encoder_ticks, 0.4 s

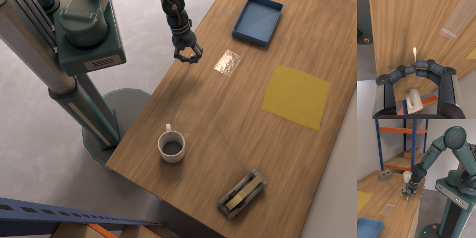R joints -63 106 29 122 -41 12 21, 366 -139 64, 16 -33 -93, 89 -37 28, 0, tips 0 -7 107, 10 5 108, -10 5 108. Torso joints 750. Camera 206 -645 853, 7 37 -93, 96 -27 -3
1328,3256,2378,3437,1581,2180,2283,0,0,-7,107,10,5,108,-10,5,108,750

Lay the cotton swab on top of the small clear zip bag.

1416,3076,2490,3245,1776,2240,2374,0,0,-5,106,10,3,107,-10,3,107,752
